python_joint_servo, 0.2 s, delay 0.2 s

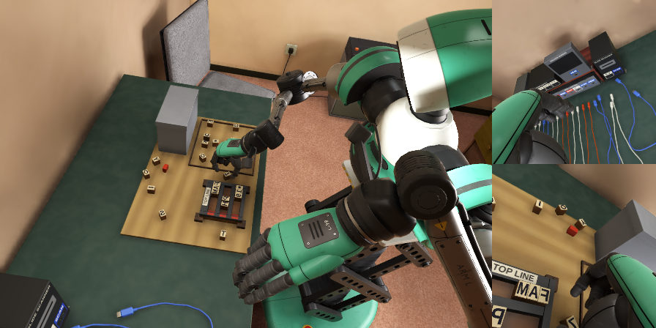R joints 36 48 -51 130 17 -106 89, 416 -186 76, 0 1 -100, 83 -56 0, 23, tips 15 21 124, 15 73 125, 6 44 73, -10 40 66, -21 39 59. L joints 104 68 -53 109 84 -104 37, 438 302 449, 0 0 -100, -100 0 0, 96, tips 15 12 123, 21 -106 124, 4 -106 125, -13 -107 122, -28 -104 102. Torso joints 282. Base. Camera 583 498 902, -21 -64 -74, -98 18 12
right.servo_j([0.624, 0.835, -0.891, 2.271, 0.298, -1.846, 1.545])
right.gripper.move(0.023)
right.move_thumb(0.015, 0.021, 0.124)
right.move_index(0.015, 0.073, 0.125)
right.move_middle(0.006, 0.044, 0.073)
right.move_ring(-0.010, 0.040, 0.066)
right.move_little(-0.021, 0.039, 0.059)
left.servo_j([1.816, 1.195, -0.921, 1.906, 1.468, -1.809, 0.644])
left.gripper.move(0.096)
left.move_thumb(0.015, 0.012, 0.123)
left.move_index(0.021, -0.106, 0.124)
left.move_middle(0.004, -0.106, 0.125)
left.move_ring(-0.013, -0.107, 0.122)
left.move_little(-0.028, -0.104, 0.102)
torso.move(0.282)
base.move(0.000, 0.000, 0.000)

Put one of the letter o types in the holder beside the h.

right.servo_j([0.620, 0.844, -0.758, 1.995, 0.335, -1.888, 1.713])
right.gripper.move(0.022)
right.move_middle(0.006, 0.044, 0.074)
right.move_little(-0.021, 0.040, 0.059)
left.servo_j([1.815, 1.196, -0.921, 1.908, 1.468, -1.808, 0.644])
